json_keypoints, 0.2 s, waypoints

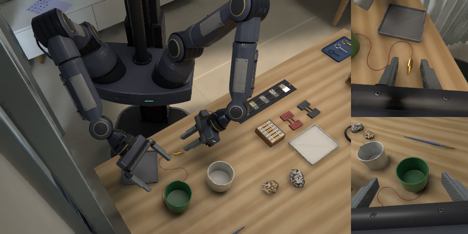R 553 159 134, 31 77 -55, 92 -39 -2, 110. L 402 235 83, 23 -73 -65, -95 -31 1, 38. Camera 985 282 1018, -59 -8 -80, -11 99 -2
{"right": {"points": [515.5, 66.7, 200.3, 493.3, 184.4, 134.8, 613.2, 134.0, 132.7]}, "left": {"points": [374.8, 322.0, 160.9, 374.8, 225.7, 83.8, 429.8, 243.5, 83.2]}}

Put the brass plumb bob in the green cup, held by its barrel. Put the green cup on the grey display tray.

{"right": {"points": [522.7, 76.5, 181.0, 500.6, 191.6, 111.1, 620.4, 141.2, 111.1]}, "left": {"points": [382.6, 307.4, 150.3, 376.2, 213.2, 70.8, 432.3, 227.1, 70.8]}}
